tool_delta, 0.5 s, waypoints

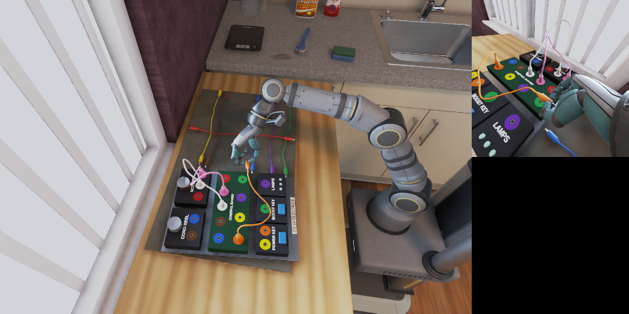R 31 639 467, 19 84 -50, -97 10 -20, 0, tips 17 32 90, 15 51 92, 5 37 53. Base. Camera 1623, 0 79 61, 100 1 0

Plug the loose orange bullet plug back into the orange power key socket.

R424531511497487507500t500507496i501494497m500500500
